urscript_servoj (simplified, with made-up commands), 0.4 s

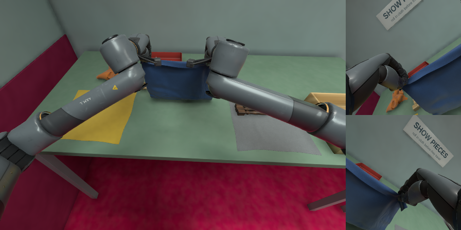R joints 53 55 -53 115 11 -74 76, 669 -129 228, 50 -4 -86, 86 -7 50, 0, tips 16 37 124, 24 49 124, 6 49 125, -13 48 121. L joints 46 44 -42 111 11 -69 61, 681 97 230, 50 -5 -86, -86 6 -50, 0, tips 17 -43 122, 24 -52 124, 6 -55 124, -13 -49 121. Torso joints 585. Base. Head 0 49. Camera 129 0 537, 66 0 -75, 0 -100 0
right: servoj([0.9258, 0.9620, -0.9213, 2.0136, 0.2002, -1.2978, 1.3291])
right: rq_move(255)
right: set_thumb([0.016, 0.037, 0.124])
right: set_index([0.024, 0.049, 0.124])
right: set_middle([0.006, 0.049, 0.125])
right: set_ring([-0.013, 0.048, 0.121])
left: servoj([0.8099, 0.7699, -0.7329, 1.9409, 0.1880, -1.1982, 1.0569])
left: rq_move(255)
left: set_thumb([0.017, -0.043, 0.122])
left: set_index([0.024, -0.052, 0.124])
left: set_middle([0.006, -0.055, 0.124])
left: set_ring([-0.013, -0.049, 0.121])
set_torso([0.585])
set_base([0.000, 0.000, 0.0000])
set_head([0.0018, 0.8493])

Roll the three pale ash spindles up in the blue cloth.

right: servoj([0.8690, 0.9925, -0.9449, 2.1031, 0.2001, -1.3413, 1.3650])
right: set_thumb([0.018, 0.052, 0.120])
right: set_index([0.023, 0.041, 0.122])
right: set_middle([0.006, 0.046, 0.123])
left: servoj([0.7331, 0.7921, -0.7448, 2.0326, 0.1801, -1.2480, 1.0733])
left: set_thumb([0.018, -0.047, 0.121])
left: set_index([0.024, -0.049, 0.123])
left: set_middle([0.006, -0.054, 0.124])
left: set_ring([-0.013, -0.050, 0.121])
set_base([0.000, 0.000, 0.0001])
set_head([0.0029, 0.8482])
